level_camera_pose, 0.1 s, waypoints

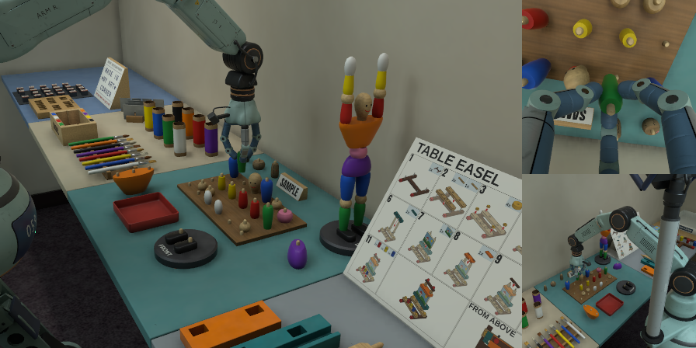R -38 491 1254, 0 100 0, -19 0 98, 19, tips 0 -16 146, 16 9 146, -16 9 146. Base. Camera 593, 1 40 92, 100 -2 0
R490623563500600500481500598019t500500500i500500500m500500500 B500500500

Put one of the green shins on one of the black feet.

R487617550500600500481500598005t500507497i489494495m511494495 B500501500
